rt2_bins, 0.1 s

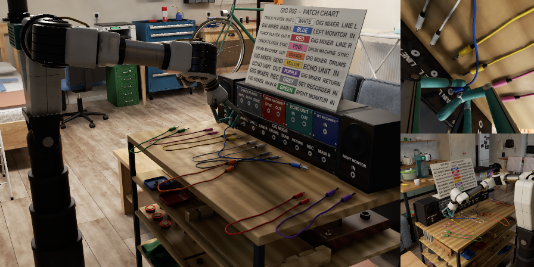R 709 24 17, 44 0 -90, -34 93 -17, 28, tips 0 -10 175, -38 -22 122, -7 5 173. Base. Camera -212 -1421 569, 45 84 -31, 88 -48 -2

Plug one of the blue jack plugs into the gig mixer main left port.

0 130 128 128 128 128 128 218 128 128 128 128 128 128 128 128 128 128 128 128
